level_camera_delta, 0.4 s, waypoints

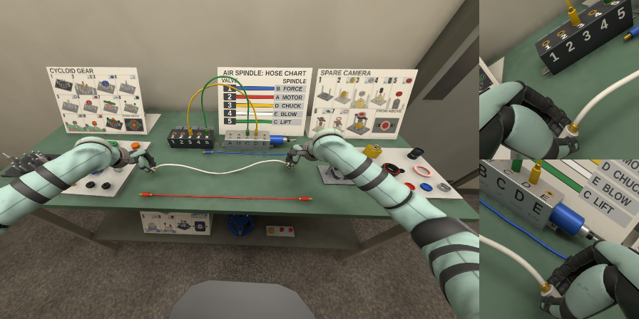R 189 469 404, -25 97 -6, 8 9 99, 11, tips 12 27 104, 18 50 105, 3 50 105. L -336 470 384, 25 97 -3, 7 -5 -100, 11, tips 13 -26 104, 18 -49 106, 4 -49 106. Base. Camera 515, 0 74 67, 100 1 0

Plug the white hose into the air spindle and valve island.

R491481517509515528489t502513496i499491497m500495498 L521481524514485473489t501486496i499510496m500506497 B500500500
